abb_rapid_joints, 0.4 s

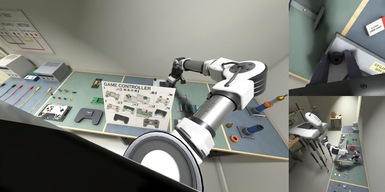R joints 35 109 -122 86 -66 61 161, 811 3 70, 0 1 -100, -85 53 1, 31. Torso joints 677. Base. Head 21 54. Camera 239 26 659, 56 21 -80, 35 -94 0
MoveAbsJ [35.3,108.7,-122.3,86.0,-65.6,60.9,160.8], vmax, fine, tool0;
g_MoveTo 31.4;
Set_torso [676.8];
Set_base [0.0,0.0,0.0];
Set_head [20.5,53.5];

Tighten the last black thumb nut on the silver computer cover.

MoveAbsJ [36.9,106.1,-118.4,85.9,-69.5,64.2,124.7], vmax, fine, tool0;
Set_base [-0.2,-0.1,0.0];
